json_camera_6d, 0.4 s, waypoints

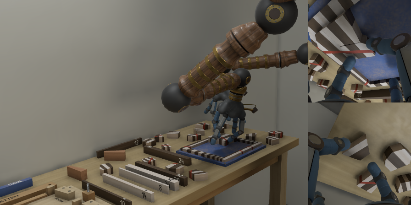R 369 89 2115, 4 98 21, -84 14 -52, 54, tips 0 -37 179, 145 0 158, 0 37 179, -143 0 160. L 318 153 1807, -21 93 30, 80 34 -49, 35, tips 0 30 179, 115 0 177, -1 -25 180, -115 0 177. Base. Camera 590, -4 -98 -21
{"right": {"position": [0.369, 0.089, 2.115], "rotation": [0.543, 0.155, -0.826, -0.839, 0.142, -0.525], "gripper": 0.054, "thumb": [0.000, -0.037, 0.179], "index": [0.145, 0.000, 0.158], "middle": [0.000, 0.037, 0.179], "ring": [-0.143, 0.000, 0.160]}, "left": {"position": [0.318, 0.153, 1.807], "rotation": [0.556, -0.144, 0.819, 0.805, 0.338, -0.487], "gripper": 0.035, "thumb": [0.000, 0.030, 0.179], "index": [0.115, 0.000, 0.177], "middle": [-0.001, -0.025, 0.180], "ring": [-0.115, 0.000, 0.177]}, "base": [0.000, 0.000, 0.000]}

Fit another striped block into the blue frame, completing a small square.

{"right": {"position": [0.370, 0.105, 2.118], "rotation": [0.543, 0.155, -0.825, -0.839, 0.143, -0.525], "gripper": 0.040, "thumb": [0.000, -0.030, 0.179], "index": [0.145, 0.000, 0.158], "middle": [0.000, 0.029, 0.179], "ring": [-0.146, 0.000, 0.158]}, "left": {"position": [0.318, 0.153, 1.807], "rotation": [0.556, -0.144, 0.819, 0.805, 0.338, -0.487], "gripper": 0.042, "thumb": [0.000, 0.032, 0.178], "index": [0.116, 0.000, 0.177], "middle": [0.000, -0.029, 0.181], "ring": [-0.116, 0.000, 0.177]}, "base": [0.000, 0.000, 0.000]}
